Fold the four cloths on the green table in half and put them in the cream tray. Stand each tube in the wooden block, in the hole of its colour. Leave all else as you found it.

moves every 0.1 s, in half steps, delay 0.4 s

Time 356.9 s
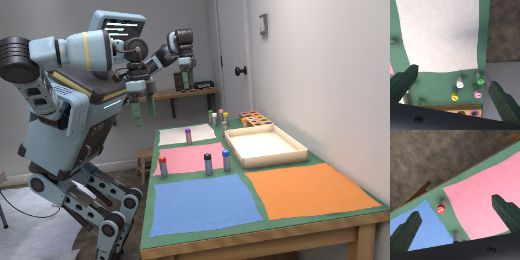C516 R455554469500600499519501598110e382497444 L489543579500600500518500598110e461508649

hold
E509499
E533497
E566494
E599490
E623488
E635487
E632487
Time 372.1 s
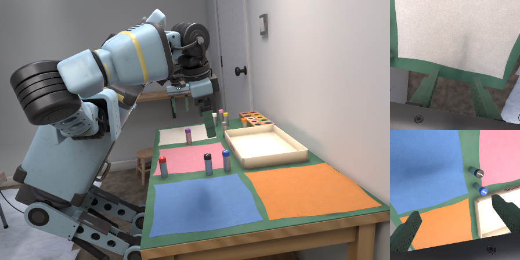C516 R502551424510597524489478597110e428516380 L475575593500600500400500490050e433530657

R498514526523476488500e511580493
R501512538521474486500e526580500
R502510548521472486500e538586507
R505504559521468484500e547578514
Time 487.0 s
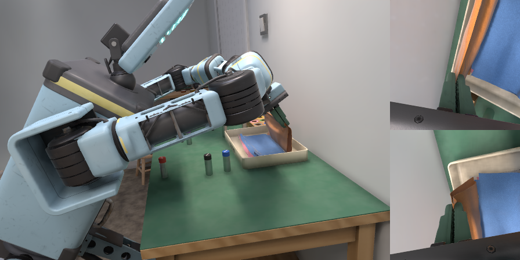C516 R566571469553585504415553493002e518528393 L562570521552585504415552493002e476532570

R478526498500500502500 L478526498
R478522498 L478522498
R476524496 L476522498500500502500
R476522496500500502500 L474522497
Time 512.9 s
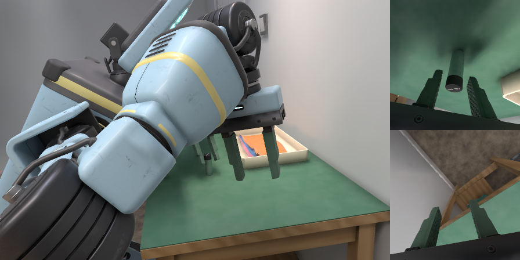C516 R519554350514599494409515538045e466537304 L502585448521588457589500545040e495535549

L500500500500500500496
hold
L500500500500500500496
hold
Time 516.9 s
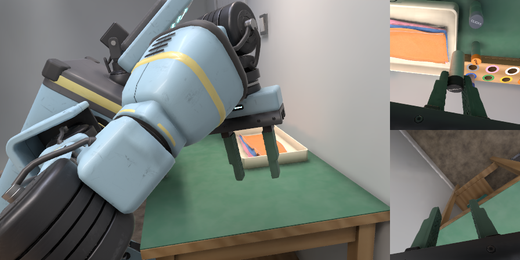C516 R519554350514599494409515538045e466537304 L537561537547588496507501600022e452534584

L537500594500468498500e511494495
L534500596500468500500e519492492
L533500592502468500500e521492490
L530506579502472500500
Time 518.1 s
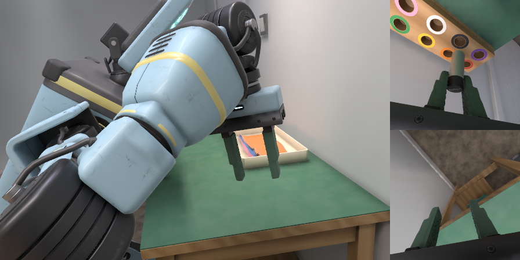C516 R519554350514599494409515538045e466537304 L557567589541588524449500586022e459535582

hold
hold
hold
L502502498
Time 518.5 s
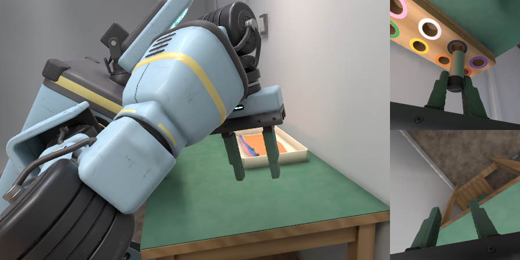C516 R519554350514599494409515538045e466537304 L557574590541588525448500585022e458538582

L502504498
L504508498
L504510496
L502510498
L500508498
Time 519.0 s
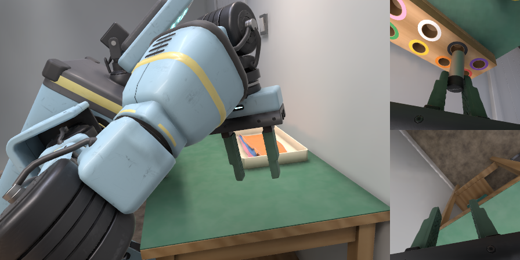C516 R519554350514599494409515538045e466537304 L557574590541588525448500585022e458538582

hold
hold
hold
L500500502
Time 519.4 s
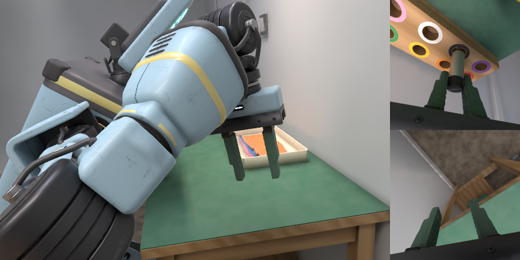C516 R519554350514599494409515538045e466537304 L558576590541588525448500585022e459539582

hold
L500502502
L498506500
L498508500
L500508500
L500508500
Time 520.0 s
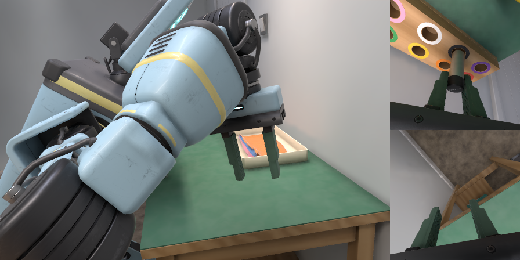C516 R519554350514599494409515538045e466537304 L558577590541588525448500585022e459539582

L500510500
L500512500
L500512500
L500512500
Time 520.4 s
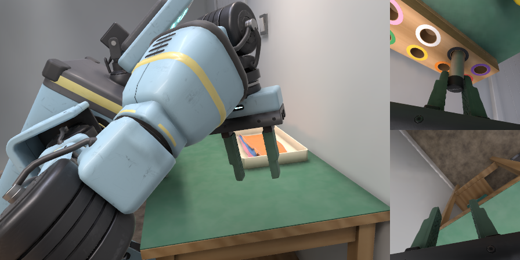C516 R519554350514599494409515538045e466537304 L558578590541588525448500585022e459539582

L500510500
L500508500
L500506500
L500504500
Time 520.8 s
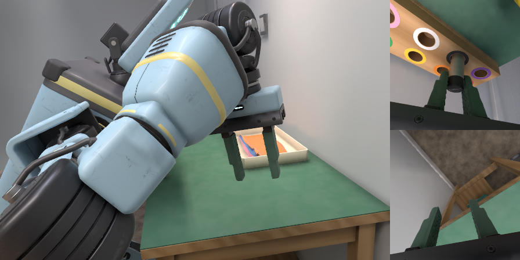C516 R519554350514599494409515538045e466537304 L558580590541588525448500585022e458540583

L500502500
L500504500
hold
L500500500
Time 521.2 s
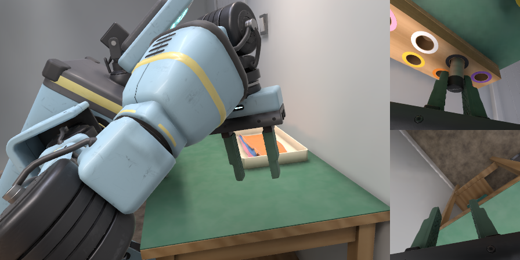C516 R519554350514599494409515538045e466537304 L558582590541588525448500585022e458541583

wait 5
L500500500500500500518
hold
hold
hold
hold
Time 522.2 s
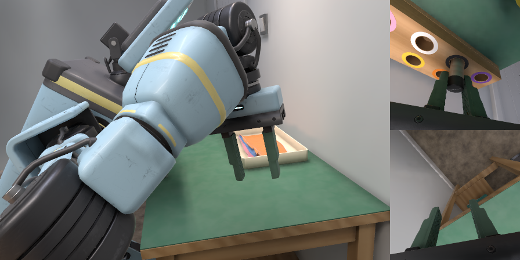C516 R519554350514599494409515538045e466537304 L558582590541588525448500585022e458541583

L498494500
L496488498
L494480495
L493474493
L491470493
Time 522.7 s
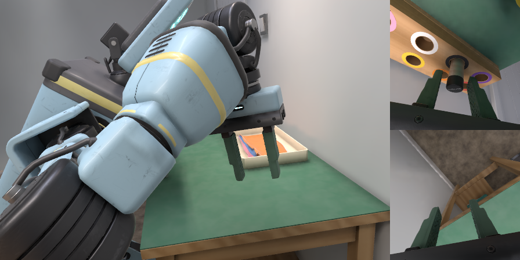C516 R519554350514599494409515538045e466537304 L558582590541588525448500585040e458541583

L490470495
L492474497
L494482497
L496492498
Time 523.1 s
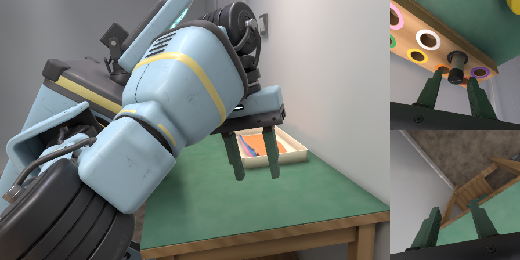C516 R519554350514599494409515538045e466537304 L556578589541588525448500585040e458540583

hold
hold
L489492487500502500500
L475484469500508500500
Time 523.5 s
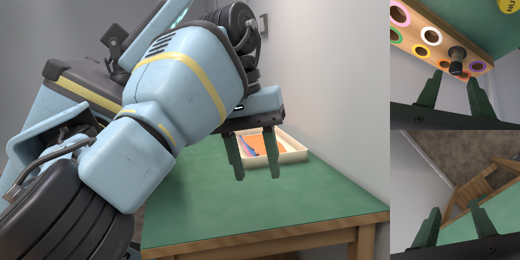C516 R519554350514599494409515538045e466537304 L555573588541588525448500585040e457538583

L459472448500514500500
L450466435500518500500
L450470423500522500500
L454480415500524502500
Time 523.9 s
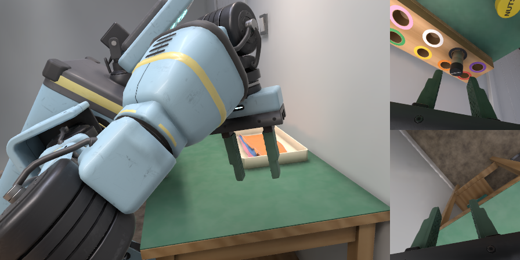C516 R519554350514599494409515538045e466537304 L553572586541588524449500586040e456538584

L463488408500528502500
L472494403500530500500e496492500
L476500401498532500500e502492498
L476502401498532502500e508494497
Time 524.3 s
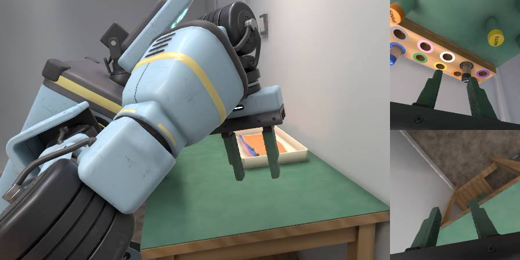C516 R519554350514599494409515538045e466537304 L543566571545588519462500592040e449538586

L476504401500532502500e517492494
L478502401500532500500
L478500401498532500500
L476502401498532502500
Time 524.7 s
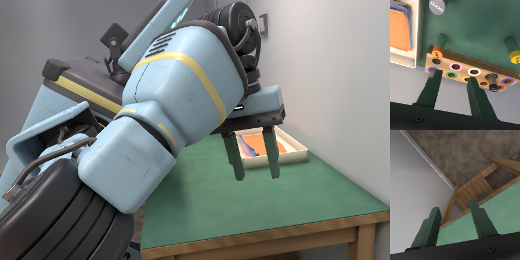C516 R519554350514599494409515538045e466537304 L537564551548588508483500599040e447537586

L476502401500532500500
L476502401500532500500
L476500401500532500500e540482480
L474500401498532502500e543480476
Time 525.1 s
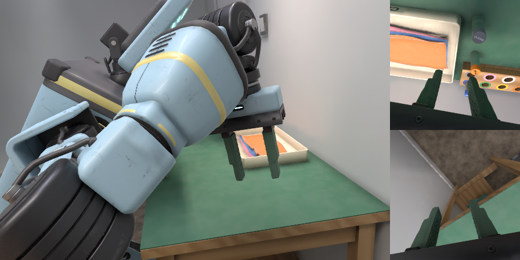C516 R519554350514599494409515538045e466537304 L532565530548588497507500600040e451535585

L474502403498532502500e547486473
L474502403500532500500e551488469
L476502403500532500500e554484461
L476500401500532500500e557484458
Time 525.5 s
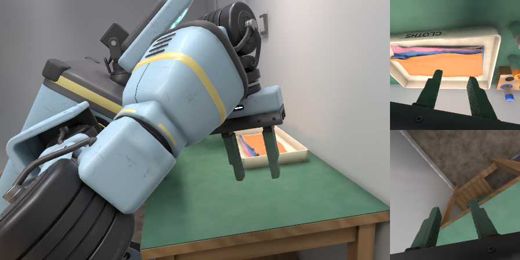C516 R519554350514599494409515538045e466537304 L526565508546588486530499595040e460533581

L474502403500532500500e557486452
L472502403498532500500e556488447
L472502403498532500500e556490439
L474500403498532500500e555492437
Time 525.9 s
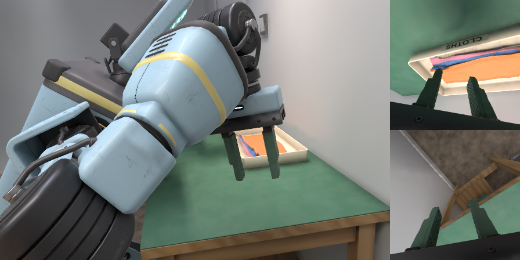C516 R519554350514599494409515538045e466537304 L521566487541588476552499586040e471529574

L474502401500532500500e553488433
L474504403500530500500
L473510405500528500500
L473514409498528500500
